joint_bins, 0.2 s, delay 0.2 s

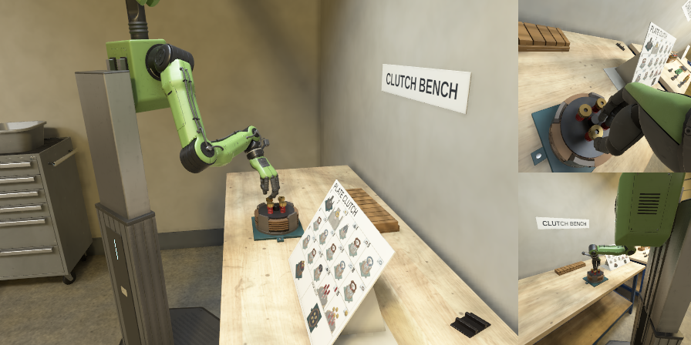R joints -21 34 120 -107 110, 271 -386 133, 1 7 -100, -17 -98 -7, 27, tips 14 26 124, 23 68 125, 7 68 125, -10 40 66. Torso joints 931. Base. Camera -658 -1280 646, 67 67 -32, 70 -71 -5

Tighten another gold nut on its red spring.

125 134 127 145 112 72 128 128 128 128 128 128 128 128 128 128 128 128 128 128 128 128
